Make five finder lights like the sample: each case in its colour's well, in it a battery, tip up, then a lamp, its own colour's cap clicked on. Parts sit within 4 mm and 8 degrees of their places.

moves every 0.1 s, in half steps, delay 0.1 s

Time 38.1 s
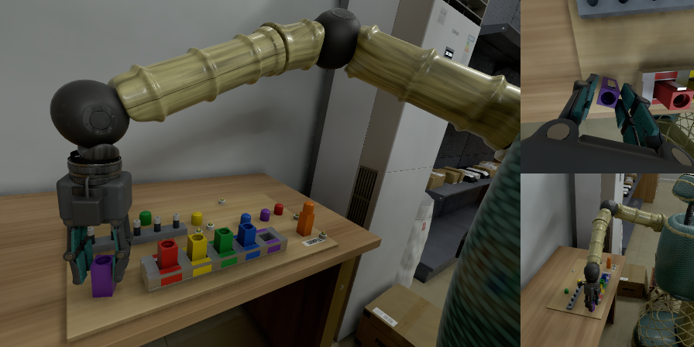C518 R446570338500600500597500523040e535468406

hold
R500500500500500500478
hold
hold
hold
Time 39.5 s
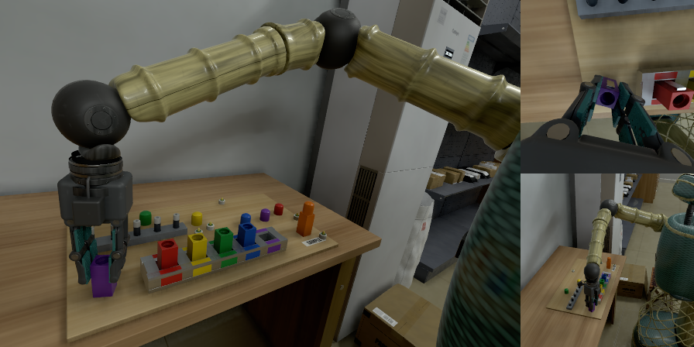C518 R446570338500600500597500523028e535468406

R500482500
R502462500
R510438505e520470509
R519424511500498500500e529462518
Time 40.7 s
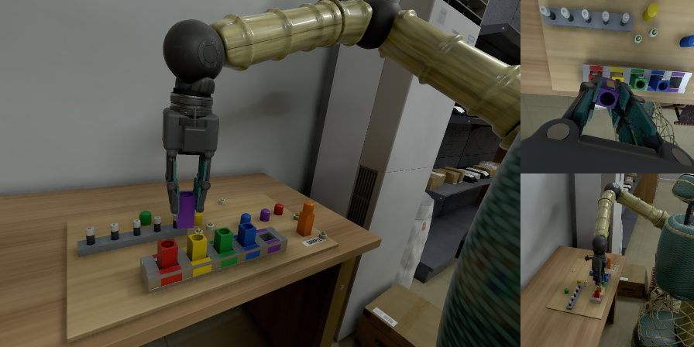C518 R476546357499600500592501538027e563451428

R591500559500484496500e583498559
R593504559500484496500e587500557
R591510557500484498500e589506555
R589518557500486498500e587512553
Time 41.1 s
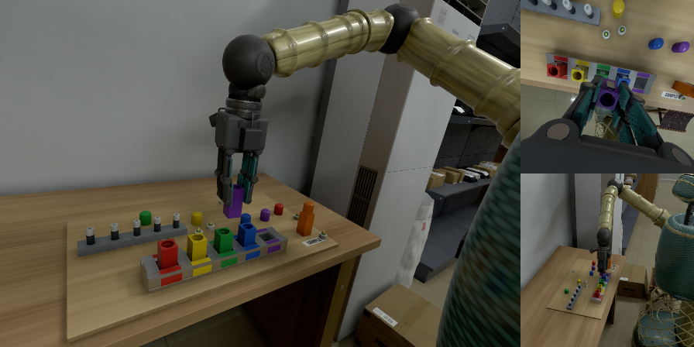C518 R495546370500600500587500549027e581450441

R581532552500488498500e578518546
R570544544500492498500e562522539
R545552528500496498500
R521554513
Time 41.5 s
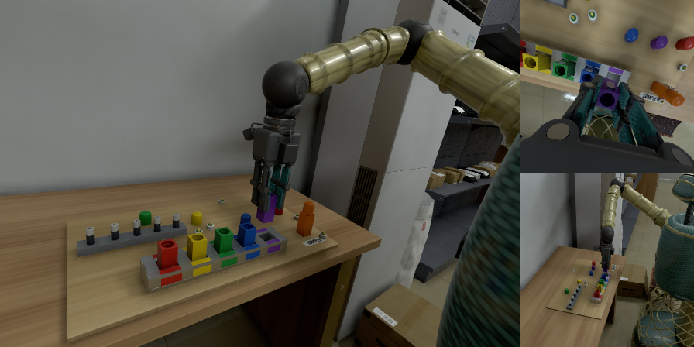C518 R512554381500600500583500556027e598454451

R506538504
R500518500
hold
hold
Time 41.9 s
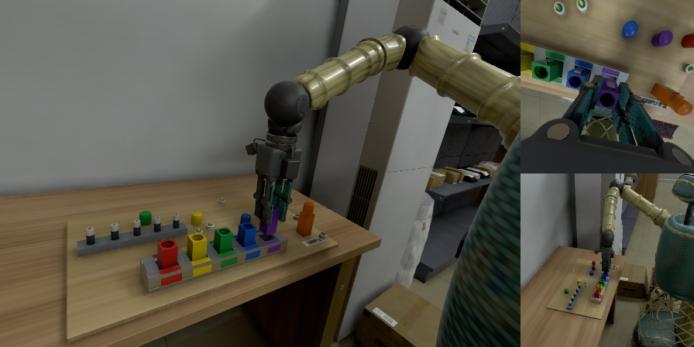C518 R513561382500600500583500556027e599457453

hold
R500514500
R500528500500498500500e492520506
R500532500e490522505
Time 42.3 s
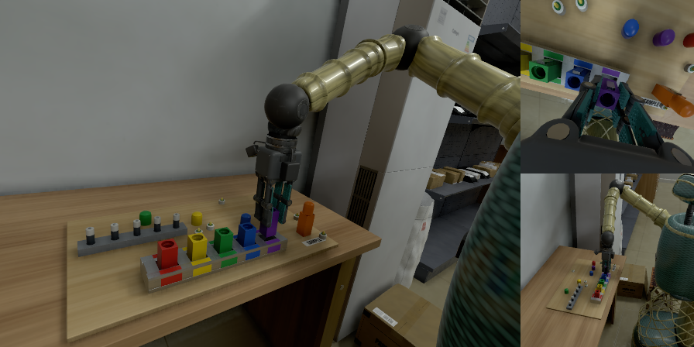C518 R513563382500600500583500556027e598457453

R500528500e490516503
R500520498
R498514498
R500508500
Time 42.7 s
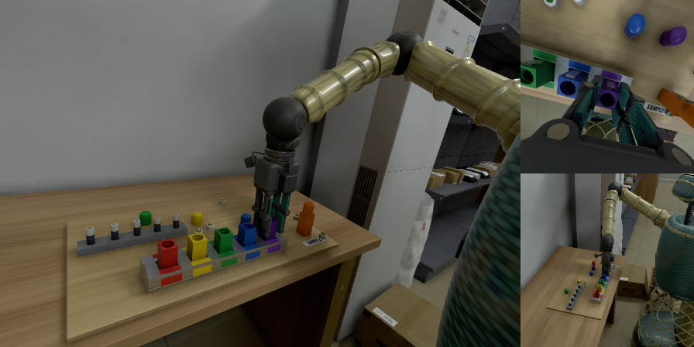C518 R513568382500600500582500557027e596461454

hold
hold
hold
R500500498500500500513
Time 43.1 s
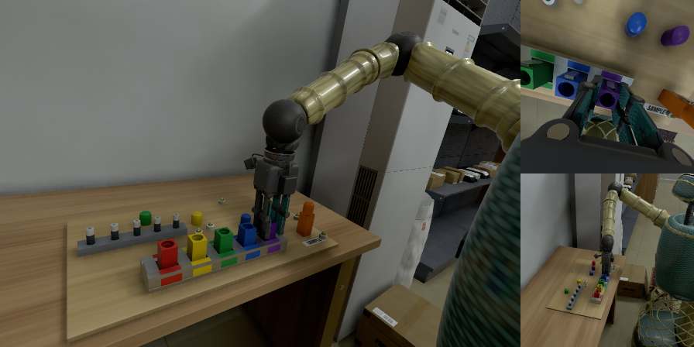C518 R513569382500600500582500557027e596462454

hold
hold
hold
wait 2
R500482500
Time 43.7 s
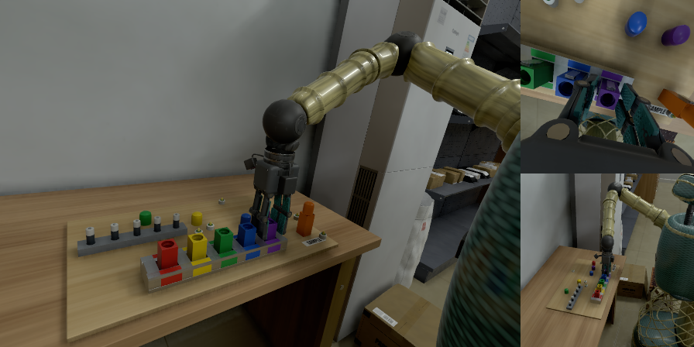C518 R513569382500600500582500557041e596462454

R500464500
R498452500e516480497
R492450500e512482497
R468462496e487488489
